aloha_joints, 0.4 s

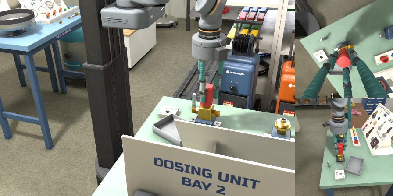R joints 27 21 49 85 -14 54 9, 489 -393 109, 0 0 -100, 95 31 0, 41. Torso joints 853. Camera 694 -1343 654, -35 80 -50, 93 37 -5
[0.470, 0.371, 0.860, 1.475, -0.246, 0.944, 0.158, 0.32, 0.853]

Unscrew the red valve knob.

[0.585, 0.216, 0.833, 1.525, -0.234, 0.907, -0.693, 0.25, 0.853]
